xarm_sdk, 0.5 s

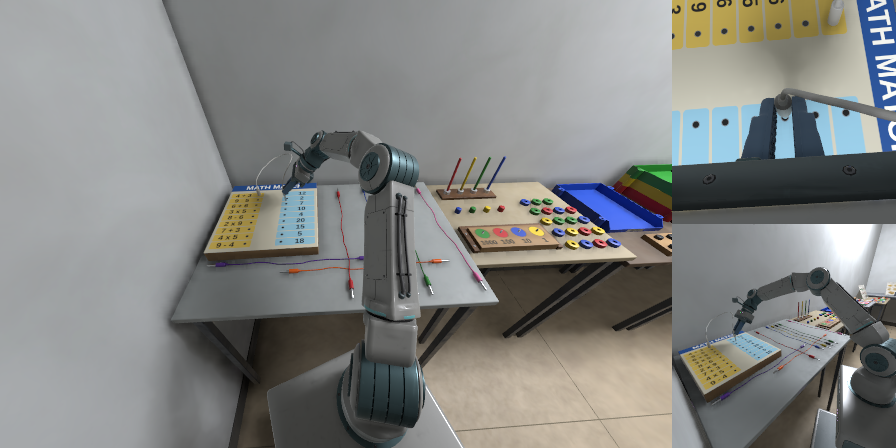R 722 11 108, 22 62 -75, 94 -33 1, 12. Base. Head -23 43. Camera 0 117 587, 67 -29 -68, -39 -92 0
arm.set_servo_cartesian([721.9, 11.2, 108.5, 179.5, -41.3, 71.2])
arm.set_gripper_position(97)
base.move(0.0, 0.0, 0.0)
head.move(-23.2, 42.9)

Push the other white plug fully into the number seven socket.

arm.set_servo_cartesian([720.9, 11.8, 82.8, 178.8, -41.8, 71.6])
arm.set_gripper_position(0)
